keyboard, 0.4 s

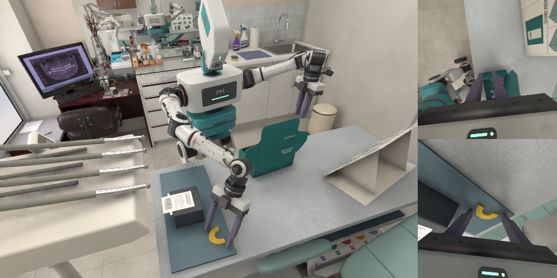R 1 718 435, -32 87 -36, 75 0 -66, 86. L 411 526 925, -9 100 -2, 37 1 -93, 26. Base. Camera 742, -3 58 82, 100 4 0

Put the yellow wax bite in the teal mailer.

R> f1 x4
